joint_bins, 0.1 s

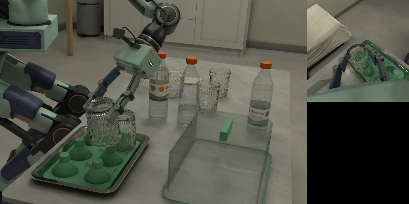R joints 59 61 26 74 -73 78 -48, 318 -553 620, -55 -48 -69, -66 75 0, 71. Torso joints 83. Base. Camera 384 -1471 1005, 6 93 -37, 100 -5 4

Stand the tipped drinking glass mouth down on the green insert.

123 137 122 117 124 132 128 116 128 128 128 128
